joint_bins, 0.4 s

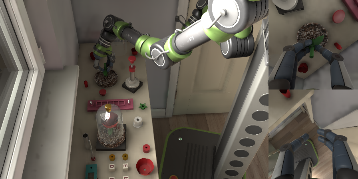R joints 68 -34 122 44 -105 36, 260 -335 831, 42 -13 -90, -30 -95 0, 22, tips 0 -20 145, 12 19 147, -12 19 147. L joints -38 31 54 -40 -85 -88, 569 -72 815, 0 0 -100, 64 76 0, 5, tips 0 11 145, 12 -11 146, -12 -9 147. Torso joints 668. Base. Camera 181 893 1795, 16 -65 -74, -97 -24 -1

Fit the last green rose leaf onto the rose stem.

128 128 128 128 128 128 46 128 128 128 128 128 128 128 128 128 128 128 127 128 128 129 0 128 128 128 128 128 128 128 128 128 128 128 128 128
